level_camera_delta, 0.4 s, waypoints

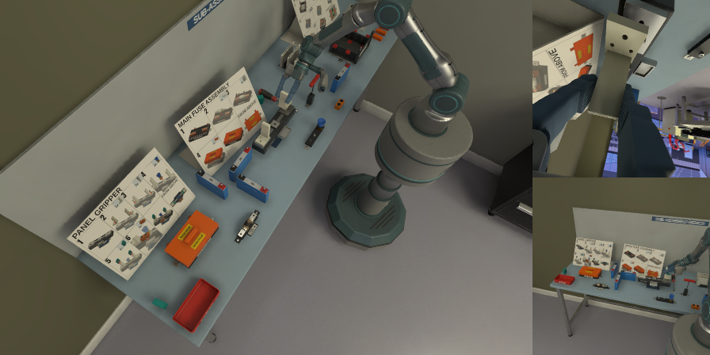R 155 1157 1017, -39 68 -62, 85 1 -52, 35. Base. Camera 1334, 5 88 47, 100 -6 0

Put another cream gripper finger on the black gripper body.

R512503492499500499465 B500501500
